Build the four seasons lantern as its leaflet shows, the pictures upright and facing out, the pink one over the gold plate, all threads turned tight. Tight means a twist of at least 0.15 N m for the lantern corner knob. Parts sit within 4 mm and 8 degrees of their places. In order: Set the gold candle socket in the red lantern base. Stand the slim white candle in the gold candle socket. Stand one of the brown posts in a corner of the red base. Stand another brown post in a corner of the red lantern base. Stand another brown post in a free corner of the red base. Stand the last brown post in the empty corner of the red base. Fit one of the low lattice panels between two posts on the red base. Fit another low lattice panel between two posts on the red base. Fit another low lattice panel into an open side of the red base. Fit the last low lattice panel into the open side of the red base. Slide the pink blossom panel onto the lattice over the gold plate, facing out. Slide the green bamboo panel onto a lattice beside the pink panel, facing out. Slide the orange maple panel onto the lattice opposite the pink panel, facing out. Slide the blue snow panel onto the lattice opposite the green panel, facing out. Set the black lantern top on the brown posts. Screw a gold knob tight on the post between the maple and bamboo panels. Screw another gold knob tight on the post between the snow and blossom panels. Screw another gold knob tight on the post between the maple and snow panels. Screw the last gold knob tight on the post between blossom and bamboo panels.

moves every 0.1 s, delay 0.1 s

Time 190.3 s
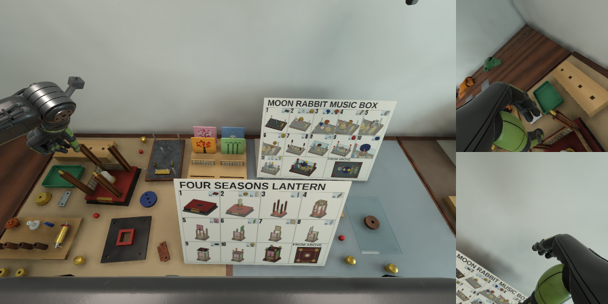C555 R572525363500600499500501600096t515488623i521606624m504606625r487607622l472604602e611521290 L385611339500600500599500486018t515470624i524436625m507437625r490459566l479461560e371554269 E500555

L540487506499516498500
L544494506499517498500
L545499506500517498500
L545502506499517498500
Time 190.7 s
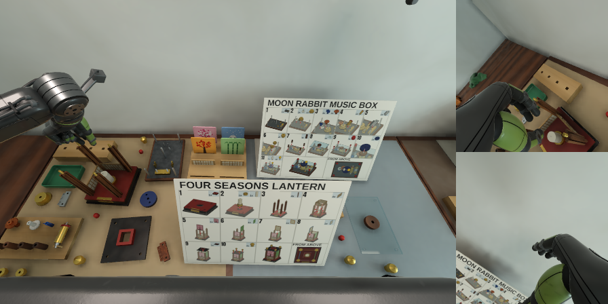C555 R572525363500600499500501600096t515488623i521606624m504606625r487607622l472604602e611521290 L402608342503600498593497463018t515470624i524436625m507437625r490459566l479461560e374555275 E500555

L545504506499517498500e512504521
L544505506499517497500e513502521
L545506507499517497500
L544507506499517498500
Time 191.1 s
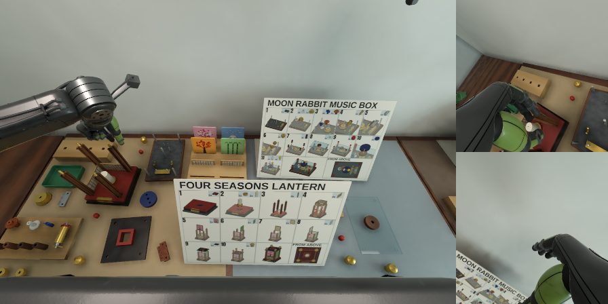C555 R572525362500600499500501600096t515488623i521606624m504606625r487607622l472604602e611521290 L421611345506600495580493441018t515470624i524436625m507437625r490459566l479461560e379557284 E500555

L544508506499517498500
L543508506498516498500
L543509507498516498500e520506522
L543511506499517499500e522505522
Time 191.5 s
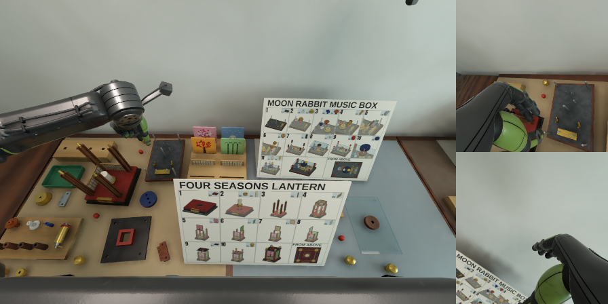C555 R572525362500600499500501600096t515488623i521606624m504606625r487607622l472604602e611521289 L440615348507599491563489423018t515470624i524436625m507437625r490459566l479461560e387560293 E500555

L543512506499517499500
L542514506498517498500
L540516506498517498500
L539519505499516499500
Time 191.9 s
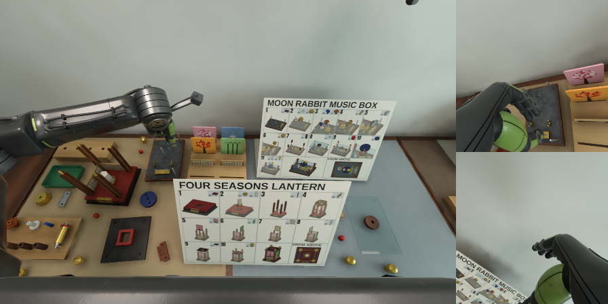C555 R572525362500600499500501600096t515488623i521606624m504606625r487607622l472604602e611521289 L458621351505599486541485410018t515470624i524436625m507437625r490459566l479461560e397564301 E500555

L538522505499516499500e525510515
L534526505498517499500
L530529505498517499500
L524532503498515499500
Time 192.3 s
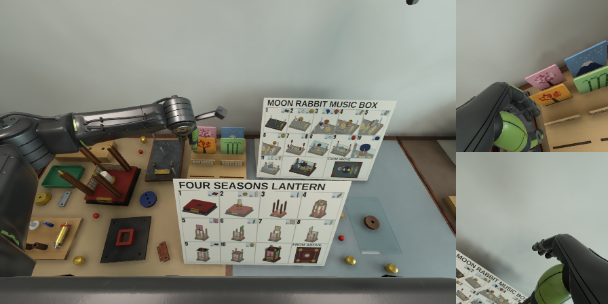C555 R572525362500600499500501600096t515488623i521606624m504606625r487607622l472604602e611521289 L473633353502598482518482403018t515470624i524436625m507437625r490459566l479461560e407569306 E500555

L518532502499514500500
L510530501499512500500
L504525500499510499500
L501514499500506499500
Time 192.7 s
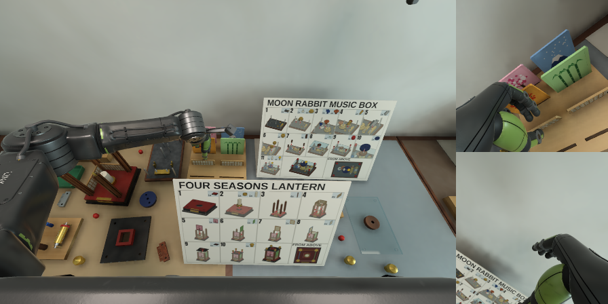C555 R572525362500600499500501600096t515488623i521606624m504606625r487607622l472604602e610521289 L479646354499598479500479402018t515470624i524436625m507437625r490459566l479461560e412575307 E500555

L499503499
hold
hold
hold
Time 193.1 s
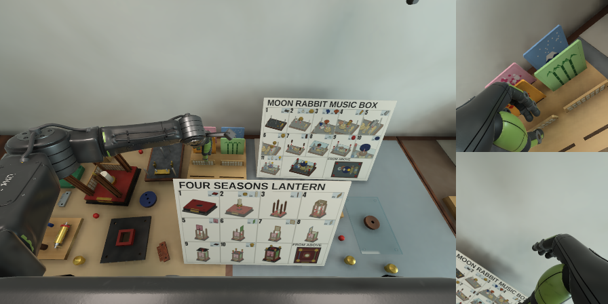C555 R572525362500600499500501600096t515488623i521606624m504606625r487607622l472604602e611521289 L479647354499598480498480402018t515470624i524436625m507437625r490459566l479461560e412575306 E500555

hold
L498499499e501497502
hold
L498499499
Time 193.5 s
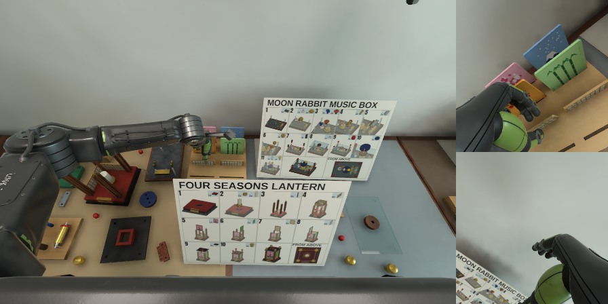C555 R572525362500600499500501600096t515488623i521606624m504606625r487607622l472604602e611521289 L478647354499598480498480402018t515470624i524436625m507437625r490459566l479461560e411575307 E500555

hold
hold
hold
L500509499
L500518500499500500500
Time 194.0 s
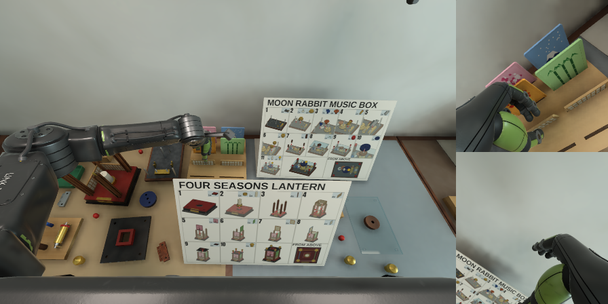C555 R572525362500600499500501600096t515488623i521606624m504606625r487607622l472604602e611521289 L478647354499598480498480402018t515470624i524436625m507437625r490459566l479461560e412575307 E500555

L500522499
L499519500
L500512499
hold
